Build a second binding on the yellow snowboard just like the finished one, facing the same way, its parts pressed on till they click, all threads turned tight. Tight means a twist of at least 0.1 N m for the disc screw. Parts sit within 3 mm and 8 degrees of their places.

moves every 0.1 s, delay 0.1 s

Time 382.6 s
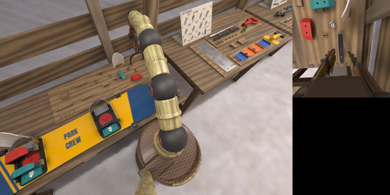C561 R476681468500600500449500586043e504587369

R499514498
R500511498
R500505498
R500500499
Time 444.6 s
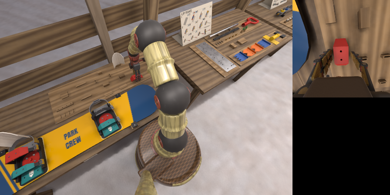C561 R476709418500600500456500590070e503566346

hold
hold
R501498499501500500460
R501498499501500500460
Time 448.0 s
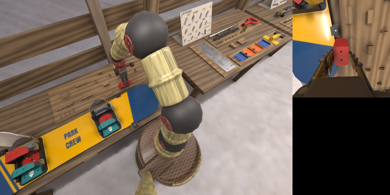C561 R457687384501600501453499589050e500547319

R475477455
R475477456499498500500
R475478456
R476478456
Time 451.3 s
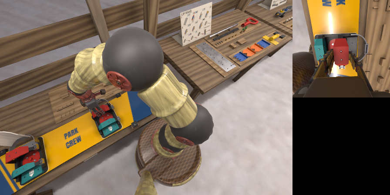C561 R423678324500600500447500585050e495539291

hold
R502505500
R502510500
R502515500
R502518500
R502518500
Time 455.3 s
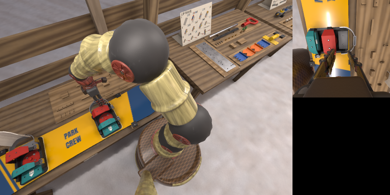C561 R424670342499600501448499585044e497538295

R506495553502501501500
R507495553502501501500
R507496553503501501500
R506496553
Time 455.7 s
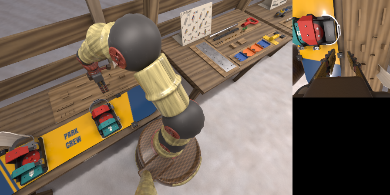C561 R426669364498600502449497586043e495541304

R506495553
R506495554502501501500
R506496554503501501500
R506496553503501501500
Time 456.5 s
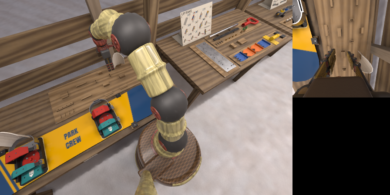C561 R430667410497600506451493587043e490552327

R506495553502501501500
R506495553502501501500
R506496553502501501500
R506495552502501501500
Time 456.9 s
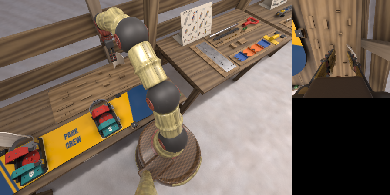C561 R432665433495600508452491587043e488561341

R506497548502501501500
R504504535
R502510520
R501507508502500500500
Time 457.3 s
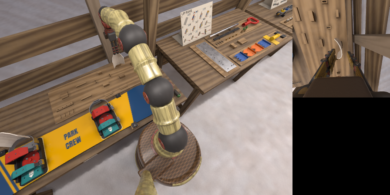C561 R434666450495600508453490588043e487574353

R501500501
hold
hold
hold
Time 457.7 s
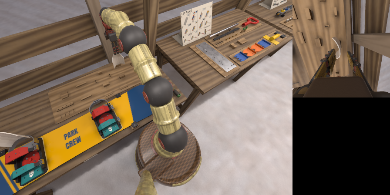C561 R434667453495599510453489588043e487576355

hold
R500499499
R500499498
R500499498
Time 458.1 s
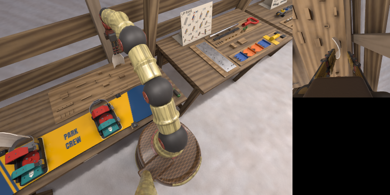C561 R434668453495599510453489588043e487576354

hold
hold
R499508500499498499500
R498517501497497499500
R497522501496496498500
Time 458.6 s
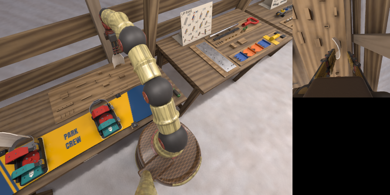C561 R433669453495599510452489587043e486577356

R498519501497496498500
R499515500
R501510498
R501504498
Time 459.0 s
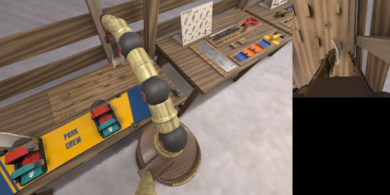C561 R432679453497600505448495585043e484585359

hold
hold
R501499499500500500460
R501499499500500500460
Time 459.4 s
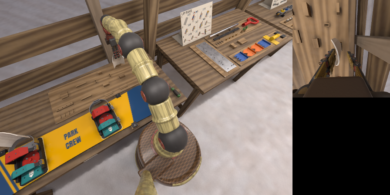C561 R432680454497600505448494585043e484586360

R501498499500500500460
R501498498
hold
hold
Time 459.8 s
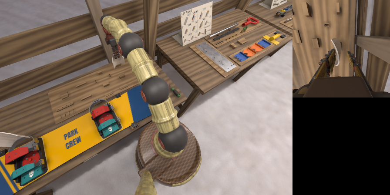C561 R432680454497600505448494585043e484586360

hold
hold
hold
R501498499500500500461
hold
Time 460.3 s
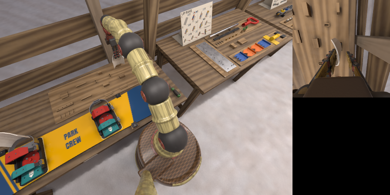C561 R432680454497600505448494585032e484586360

hold
hold
hold
hold
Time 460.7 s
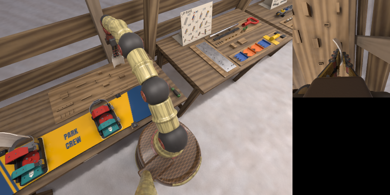C561 R432680454497600505448495585008e484586360

hold
R501497499
R501490499
R501482499
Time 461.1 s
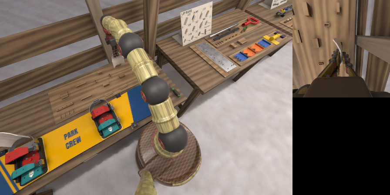C561 R432680454497600505448495585007e484586360

R501477499
R501479498
R501486498
hold
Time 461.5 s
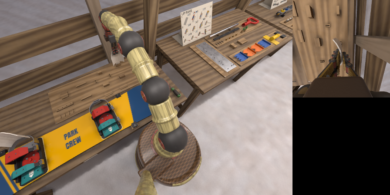C561 R432674454497600505448495585007e484583359

hold
R500499499
hold
hold
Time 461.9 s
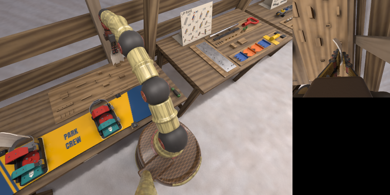C561 R432672454497600505448495585007e484583359

R502497498
R502496497
hold
hold
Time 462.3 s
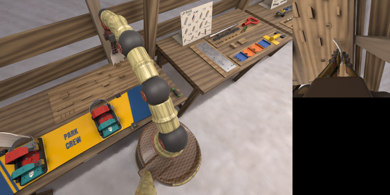C561 R432671453497600505448495585007e484582358

hold
R497496485
R494493469
R491489456
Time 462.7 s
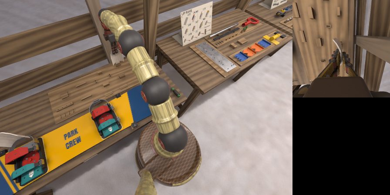C562 R432671451497600504448495585007e484580356

R490488450
R489489449
R489490450
R489490451
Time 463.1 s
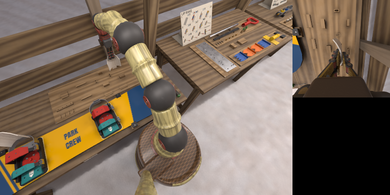C561 R428667432497600506448493585007e485565343

R490490451
R490490450
R490489450499499500500
R490489450
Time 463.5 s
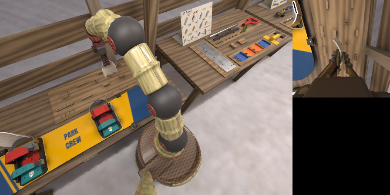C561 R423664411497600506448494585007e486555330

R490489451
R490490451
R490490451
R490489451
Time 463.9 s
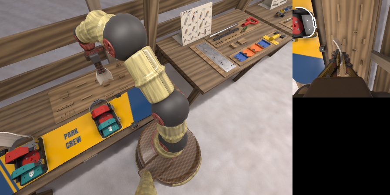C561 R418660390497600506447494585007e488547317

R490489451
R490490450
R490490450
R490489452
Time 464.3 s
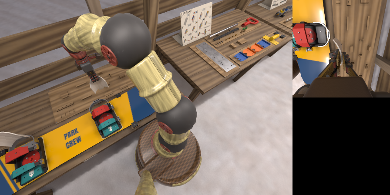C561 R413657368498600506447494585007e490542306

R491490455
R493497464
R496502477
R498503490
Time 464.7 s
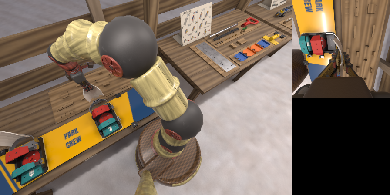C561 R409654350498600506447494585007e492539298

R500500497
hold
hold
hold
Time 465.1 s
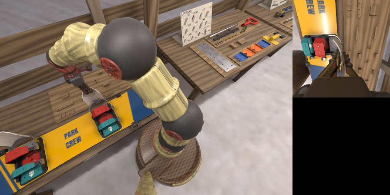C561 R408655347498600505447495585007e492539296

hold
R501498501
hold
R502498501
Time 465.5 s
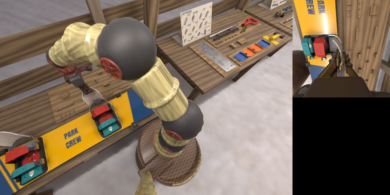C561 R408655347498600505447495585007e492539297

hold
hold
hold
R501501500
R501504500
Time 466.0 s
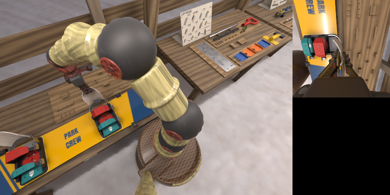C561 R408655347498600505447495585007e492539297

R501506500
R502505500
R502504500
R502503500
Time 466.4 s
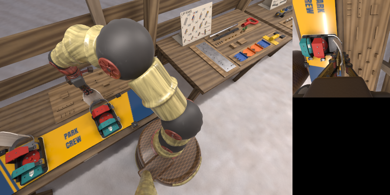C561 R408658348498600505447495585007e491540297

R502502499
hold
hold
hold
R501501500
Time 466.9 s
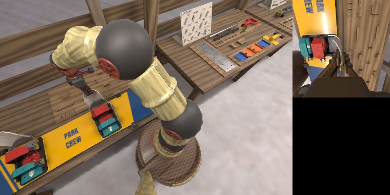C561 R408660347498600505447495585007e490540298

R501505500
R502508500
R502508500
R502509500
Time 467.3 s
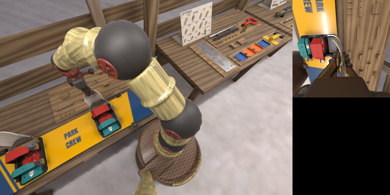C561 R408662347498600505447495585007e489541298

R502510500
R502514499
R502518499
R502519500
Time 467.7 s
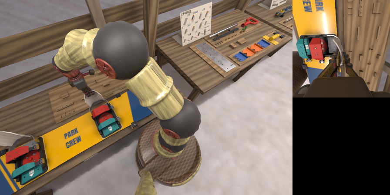C561 R407664348497600505447495585007e487542300

hold
hold
hold
R503510499
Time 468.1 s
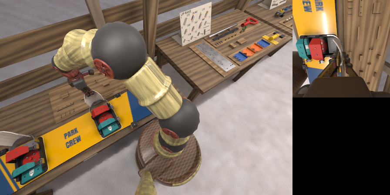C561 R406664349498600505447495585007e485542301

R503502499
R503498499
R503495499
hold
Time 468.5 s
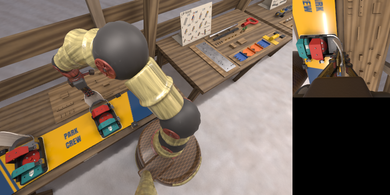C561 R408664348498600505447495585007e488541299

hold
hold
R502496500
R502498500500500501511
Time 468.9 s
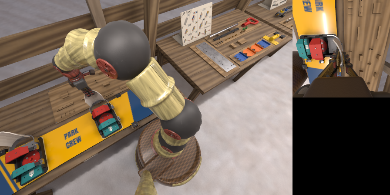C561 R408664347498600505447495585007e489541298

hold
hold
hold
hold
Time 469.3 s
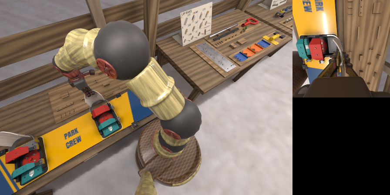C561 R408664348498600505447495585008e489541299

hold
hold
hold
hold
hold
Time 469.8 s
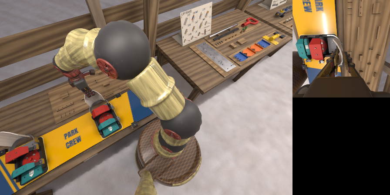C561 R408664348497600505447494585018e489541299

R502486499500500500522
R502473499500500500540
R504461496500500500540
R507457491500500500540
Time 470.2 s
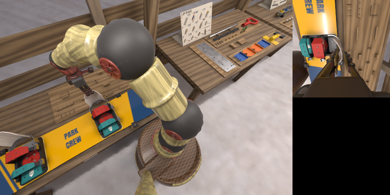C561 R408658347497600505447494585018e491539297

R514463479500500500540
R521474469500500500540
R521482468500500500540
R516486475499500500540
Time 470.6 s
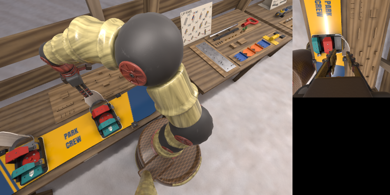C561 R414643338497600505447494585040e501534290

R509493487499500499540
R503498497499500499537
hold
hold
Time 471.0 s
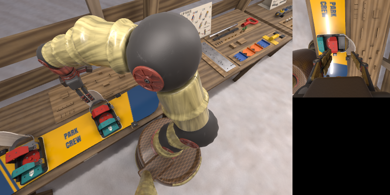C561 R417641333497600505447495585076e506532286

hold
hold
hold
hold
